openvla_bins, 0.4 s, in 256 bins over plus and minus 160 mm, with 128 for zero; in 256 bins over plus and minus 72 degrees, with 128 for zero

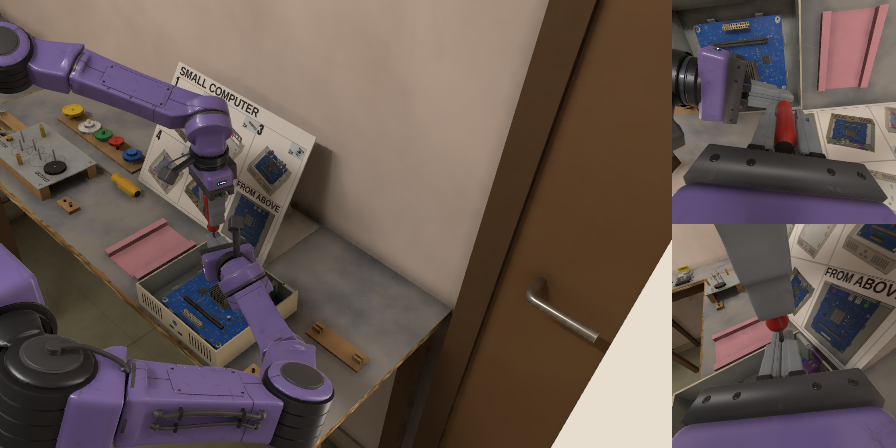R -243 34 1281, -42 -35 84, 91 -22 36, 5. L -237 -20 1235, -8 75 65, -54 -58 61, 25. Base. Camera 974, 8 -75 -66

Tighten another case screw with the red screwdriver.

128 128 128 128 128 128 18 128 128 128 128 128 128 103 128 128 128
